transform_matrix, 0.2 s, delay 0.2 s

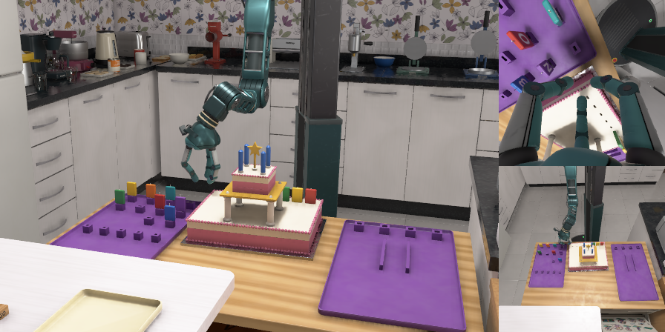R 277 297 115, -2 -4 -100, -99 -11 3, 33, tips 0 -25 153, 21 12 152, -22 13 153. Base. Camera 347 1959 653, -11 -95 -29, -99 12 1
matrix: 0.113 -0.993 -0.024 0.277 -0.993 -0.112 -0.045 0.297 0.042 0.028 -0.999 0.115; gripper: 0.033; thumb: 0.000 -0.025 0.153; index: 0.021 0.012 0.152; middle: -0.022 0.013 0.153
base: 0.000 0.000 0.000

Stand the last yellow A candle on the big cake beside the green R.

matrix: 0.113 -0.994 -0.009 0.367 -0.993 -0.113 -0.026 0.252 0.024 0.012 -1.000 0.104; index: 0.022 0.012 0.152
